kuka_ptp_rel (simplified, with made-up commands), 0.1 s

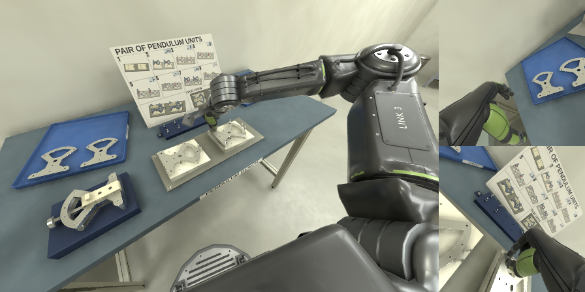R joints 113 40 -108 116 63 -71 62, 503 -140 55, 10 -22 -97, 96 27 4, 0, tips 13 37 124, 16 56 125, 7 44 68, -10 41 61, -21 40 55. L joints 109 86 -75 104 80 -91 30, 420 481 181, 1 0 -100, -96 -26 0, 80, tips 15 1 124, 24 -95 125, 7 -94 125, -10 -40 66, -22 -39 60. Torso joints 290. Base. Camera 96 -25 408, 64 -22 -74, -33 -94 0

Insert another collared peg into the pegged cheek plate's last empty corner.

R: SET_thumb({thumb_x 0.0, thumb_y -2.1, thumb_z -1.0})
R: SET_index({index_x -0.1, index_y 3.3, index_z 0.0})
